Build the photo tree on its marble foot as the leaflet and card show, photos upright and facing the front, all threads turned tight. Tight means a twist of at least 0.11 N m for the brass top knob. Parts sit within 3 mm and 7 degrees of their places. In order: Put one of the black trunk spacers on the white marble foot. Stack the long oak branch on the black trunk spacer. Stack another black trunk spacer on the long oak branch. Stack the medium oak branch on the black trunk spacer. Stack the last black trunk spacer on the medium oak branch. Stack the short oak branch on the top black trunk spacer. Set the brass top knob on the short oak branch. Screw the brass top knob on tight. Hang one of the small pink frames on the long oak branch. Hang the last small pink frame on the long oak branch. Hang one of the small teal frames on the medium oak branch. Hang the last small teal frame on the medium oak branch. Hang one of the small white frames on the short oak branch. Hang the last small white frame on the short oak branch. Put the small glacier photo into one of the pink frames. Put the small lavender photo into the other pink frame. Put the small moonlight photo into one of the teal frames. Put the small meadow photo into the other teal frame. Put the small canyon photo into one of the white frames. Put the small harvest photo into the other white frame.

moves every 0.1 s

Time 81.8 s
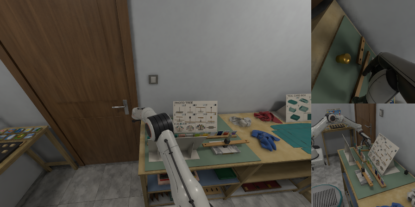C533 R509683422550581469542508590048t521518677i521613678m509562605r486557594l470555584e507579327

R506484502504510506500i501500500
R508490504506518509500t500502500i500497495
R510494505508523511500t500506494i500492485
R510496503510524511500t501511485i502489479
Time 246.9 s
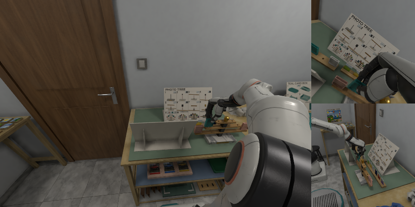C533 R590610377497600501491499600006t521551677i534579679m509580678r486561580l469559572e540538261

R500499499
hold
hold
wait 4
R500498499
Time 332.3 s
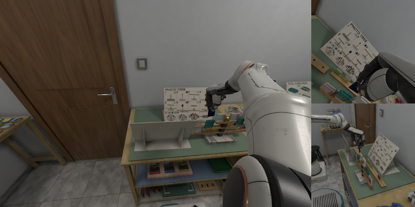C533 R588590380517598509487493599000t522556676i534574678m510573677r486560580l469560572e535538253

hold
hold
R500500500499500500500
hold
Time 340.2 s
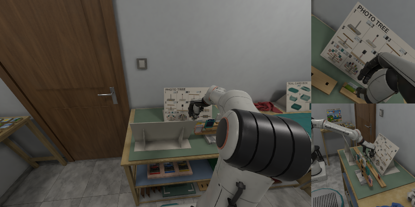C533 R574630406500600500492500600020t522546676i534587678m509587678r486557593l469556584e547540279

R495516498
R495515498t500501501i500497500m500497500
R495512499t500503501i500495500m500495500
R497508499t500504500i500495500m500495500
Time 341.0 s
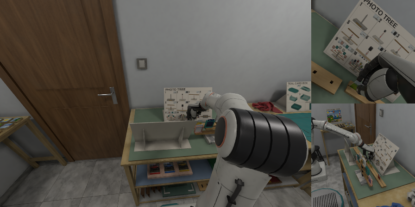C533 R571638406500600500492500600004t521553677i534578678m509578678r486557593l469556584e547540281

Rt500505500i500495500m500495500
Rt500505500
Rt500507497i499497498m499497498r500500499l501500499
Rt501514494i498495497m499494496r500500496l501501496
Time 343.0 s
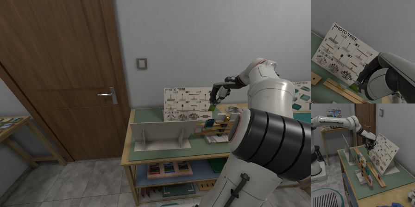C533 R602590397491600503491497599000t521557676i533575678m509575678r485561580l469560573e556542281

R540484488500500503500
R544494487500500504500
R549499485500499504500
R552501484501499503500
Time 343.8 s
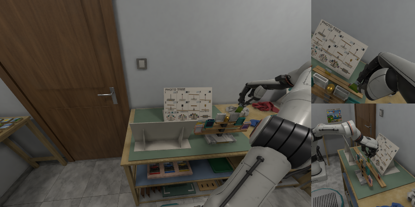C533 R641587386482598504490494599000t521557676i533575678m509575678r485561580l469560573e582556291

R516514494
R505509497
hold
hold
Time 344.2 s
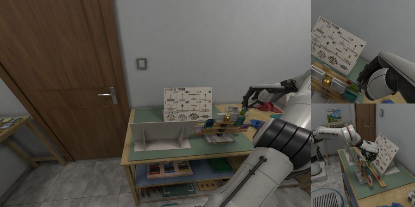C533 R646592385482598504490494599000t521557676i533575678m509575678r485561580l469560573e585558292

R500499500
hold
R499500498
R498501496500501499500
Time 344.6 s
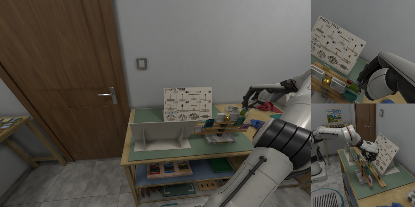C533 R646592385482598504490494599000t521557676i533575678m509575678r485561580l469560573e585558292

R499502494501501499500
R499502494501501499500
R499502494501502499500
R498502495501502499500
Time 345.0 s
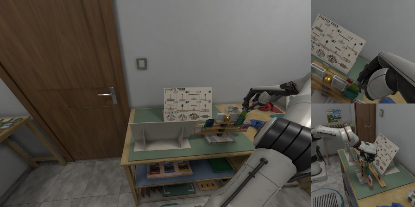C533 R646593383484598506492493599000t521557676i533575678m509575678r485561580l469560573e582555289

R499503497
R501504499m499491495r500501499
R502504500
R502503500
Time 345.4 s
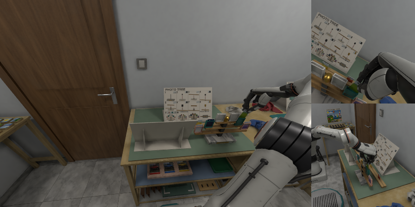C533 R647595383484598506493493599000t521557676i533575678m509574677r486561579l469560572e581554288

R499503499500500498500
R496503499500500495500
R494503499501500494500
R494503499501500494500
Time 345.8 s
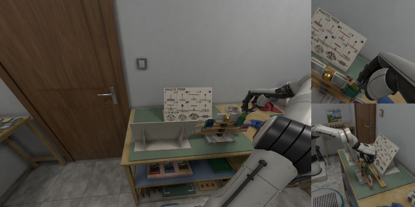C533 R646597383490599507492492599000t521557676i533575678m509574677r486561579l469559572e578552287

R495503498501500494500
R494502498501500495500
R494502498501500495500
R496501499
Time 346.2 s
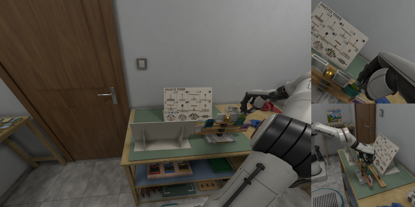C533 R645599382498600508492492599000t521557676i533575678m509574677r486561579l469559572e572548284

hold
hold
R497505500500498498500
R496511499500497496500
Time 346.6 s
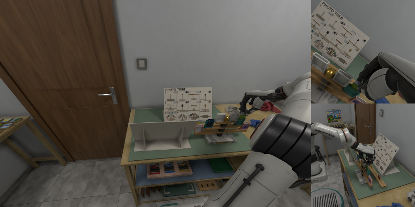C533 R644601382500600508490492599000t521557676i533575678m509574677r486561579l469559572e571547283

R496514499
R498513499
R499511500
R499509499
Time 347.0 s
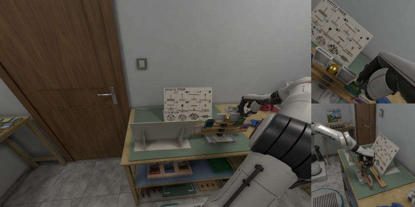C533 R644607382501600508489492599000t521557676i533575678m509574677r486561579l469559572e570547283

R499506499
R499502499
R499502499
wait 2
R499501499t501509497i500496499m499496498
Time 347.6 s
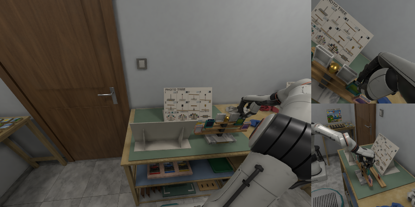C533 R644608382501600508489492599000t521557676i533575678m509574677r486561579l469559572e570546283

R499500499t500499500i500499500m500499500
Ri500501500m500501500
R500500500t500499500i499502500m500502500
R500497500t500499500i500503500m500503500
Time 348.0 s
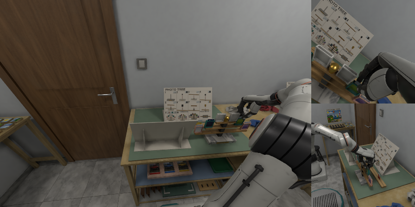C533 R644608382501600508489492599000t521555676i533577678m509576677r486561579l469559572e570547283

R499493499t500498500i500503500m500503500
R499488499t500491500i500508500m500510500r500497504l501497503
R499485499t500492500i500508500r501496505l500498504
R499490499m500507501r500498509l501497508
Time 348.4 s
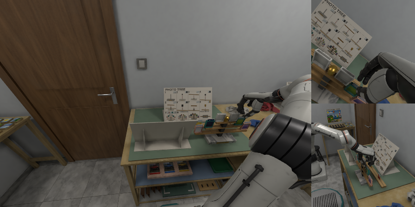C533 R644603382501600508489492599017t521547676i533585678m509586677r486558584l469557576e570547283

R499496500r500499506l501500505
Rl501500503
Rr500500503l500500502
R499499499r500500503l500500502
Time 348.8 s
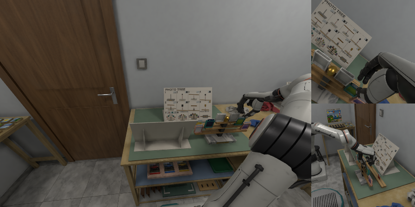C533 R644603382501600508489492599019t521546676i533586678m509587678r486557590l469556581e570547283

Rr500500503l500500502
Rr500500503l501500502
R498499499
Rl501499502
hold
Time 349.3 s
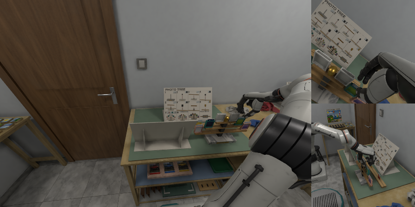C533 R644603382501600508489492599019t521546676i533586678m509587678r486557594l470556584e570547283

hold
R498491507
R498483518
R496480529498500500500
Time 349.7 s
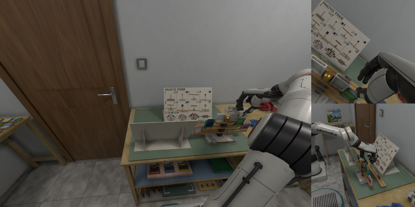C533 R643598388501600508489493599019t521546676i533586678m509587678r486557594l470555584e571548285

R496485536
R496499532498501500500
R497514525
R498530521499501500500
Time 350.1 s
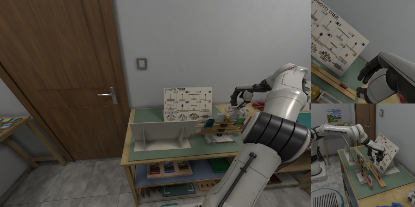C533 R642599399500600504490496599019t521546676i533586678m509587678r486557594l470555584e577554294

R497540521498501500500
R497543520498501500500
R497540517
R497534512500501499500
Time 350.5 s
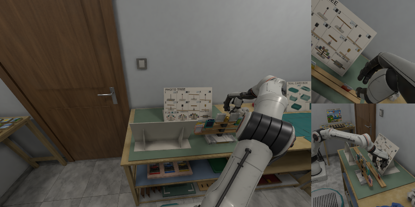C533 R641618409500600500491500600019t521546676i533586678m509587678r486557594l470555584e579559301

R496530507
R496523503
R497518500
R498509499
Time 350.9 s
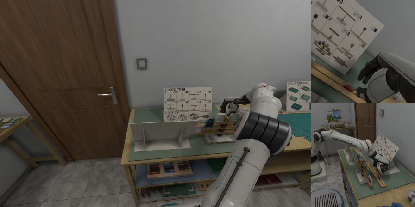C533 R640628411500600500492500600019t521546676i533586678m509587678r486557594l470555584e578559302

R498502499500500500500
hold
hold
R497505498
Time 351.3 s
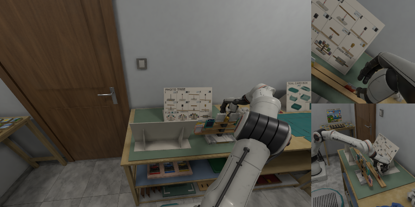C533 R639629411500600500492500600019t521546676i533586678m509587678r486557594l470555584e578559302

R494512498
R493515498
R493514498t500502500i500498500m500497500
R495511498t500504500i500496500m500495500
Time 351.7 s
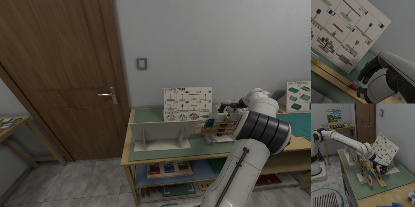C533 R637636411500600500492500600017t521547676i533586678m509585678r486557594l470555584e577558301

R496508499t500504500i500496500m500495500
R498504499t500504500i500495500m500495500
Rt500504500i500495500m500495500
Rt500504500i500495500m500495500
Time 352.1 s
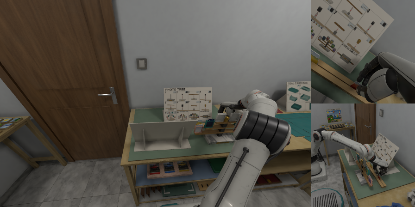C533 R636638411500600500492500600005t521552676i533579678m509578678r486557594l470555584e577558301

Rt500504500i500495500m500494500
Rt500504500i500495500
Rt500504500i500496500
Rt500503499i500499499m499498499
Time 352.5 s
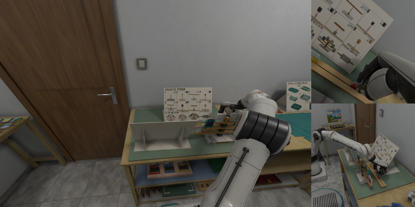C533 R636637411500600500492500600000t521555677i534575679m509575679r486557594l470555584e577558301

Rt501510496i499496498m499495497r500500497l500501497
Rt502517493i498493496m499491495r500500496l501500496
Rt502517494i498492497r500500496l501501496
R499497499t502517494m499491496r500500496l501501496
